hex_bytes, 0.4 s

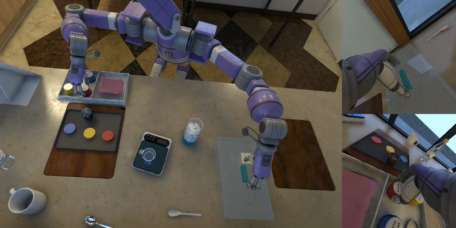R -368 804 592, 0 100 0, -21 0 -98, 41, tips 16 19 124, 24 75 125, 6 75 125, -10 43 56. L 379 747 177, 0 100 0, 4 0 100, 88, tips 15 5 124, 24 -98 126, 7 -98 125, -10 -40 66. Base. Camera 1697, 8 86 50, 100 -9 0

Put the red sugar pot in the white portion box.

7FB8017E78008008008957E470183480F89A80D80188D81C800800800800800800800800800165800800800800800800800800800800800800800800800
